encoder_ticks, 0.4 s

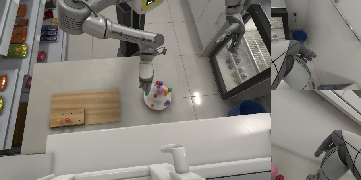R joints 106 87 -112 130 -139 84 -60, 551 -419 212, 31 -20 -93, 65 -68 36, 31, tips 13 18 134, 16 83 136, 7 47 80, -11 43 71. L joints 84 43 -50 100 -117 90 -40, 652 -11 340, 30 -69 -66, -60 -67 44, 104, tips 9 10 133, 25 -112 135, 6 -113 135, -11 -113 131. Torso joints 712. Base. Camera 727 -667 950, -27 24 -93, 63 78 2
3258,3034,769,3527,472,3007,1366,31,13,18,134,16,83,136,7,47,80,-11,43,71,3004,2539,1475,3181,722,3069,1597,104,9,10,133,25,-112,135,6,-113,135,-11,-113,131,712,0,0,2048

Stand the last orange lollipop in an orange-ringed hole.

3212,3248,746,3531,381,2841,1302,31,14,18,134,16,83,136,7,47,80,-11,44,71,3003,2539,1475,3180,722,3068,1596,104,9,10,133,25,-112,135,6,-113,135,-11,-113,131,712,0,0,2048
